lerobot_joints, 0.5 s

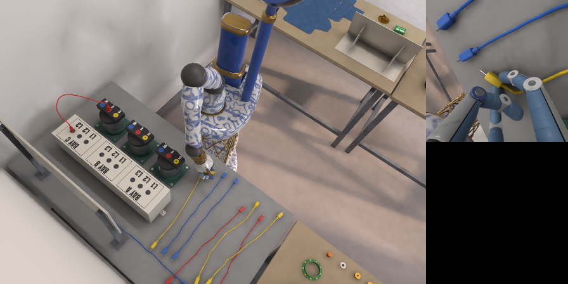R joints 5 33 19 127 20 27 60, 377 149 17, -13 31 -94, 37 -87 -34, 20, tips 0 28 101, 14 4 146, -11 3 143. Torso joints 512. Base. Camera 1003 319 1488, -47 -13 -87, -42 91 8
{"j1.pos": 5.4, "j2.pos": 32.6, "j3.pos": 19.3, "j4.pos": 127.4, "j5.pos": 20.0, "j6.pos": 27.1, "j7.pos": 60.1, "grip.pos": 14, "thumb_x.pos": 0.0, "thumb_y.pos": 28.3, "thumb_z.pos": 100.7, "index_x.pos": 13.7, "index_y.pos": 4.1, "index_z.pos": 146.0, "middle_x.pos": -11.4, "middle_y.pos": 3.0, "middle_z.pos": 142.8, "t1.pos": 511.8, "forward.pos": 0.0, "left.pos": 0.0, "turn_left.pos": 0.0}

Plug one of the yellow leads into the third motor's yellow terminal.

{"j1.pos": 5.4, "j2.pos": 32.6, "j3.pos": 19.3, "j4.pos": 127.4, "j5.pos": 20.0, "j6.pos": 27.1, "j7.pos": 60.1, "grip.pos": 3, "thumb_x.pos": 0.0, "thumb_y.pos": 28.1, "thumb_z.pos": 100.2, "index_x.pos": -0.4, "index_y.pos": 1.0, "index_z.pos": 138.7, "middle_x.pos": 3.6, "middle_y.pos": -0.9, "middle_z.pos": 134.3, "t1.pos": 511.7, "forward.pos": 0.0, "left.pos": -0.1, "turn_left.pos": 0.0}
